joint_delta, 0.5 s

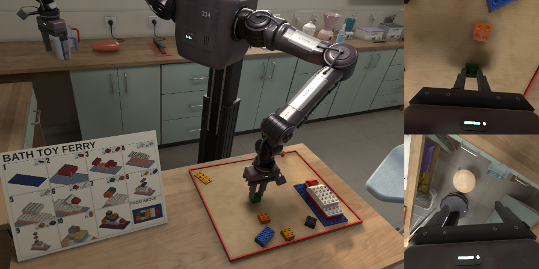R joints -34 140 25 90 -68 40 124, 512 -369 362, 0 0 -100, 0 -100 0, 110. L joints 59 85 -94 101 -56 -9 -20, 335 453 41, 0 0 -100, 83 -55 0, 25. Torso joints 850. Base. Camera 1053 685 779, -68 -46 -57, -60 79 8

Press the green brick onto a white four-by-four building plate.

R501500500501500500500500 L512599532498464559414494 B500500500
